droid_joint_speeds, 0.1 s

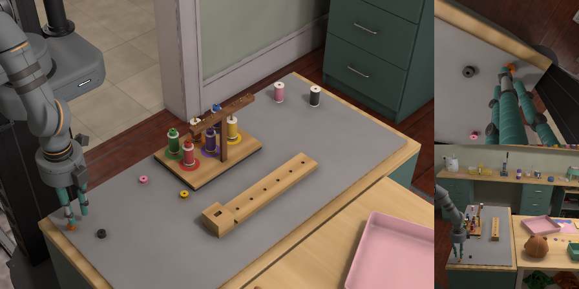R joints 83 -90 37 115 -7 33 18, 416 -111 50, -1 1 -100, -34 -94 0, 29. Torso joints 810. Camera 1376 -485 1136, -56 48 -67, 66 75 -2

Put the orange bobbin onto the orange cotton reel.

[0.02, 0.11, 0.07, -0.05, 0.01, -0.02, -0.14, 0.77, 0.000]
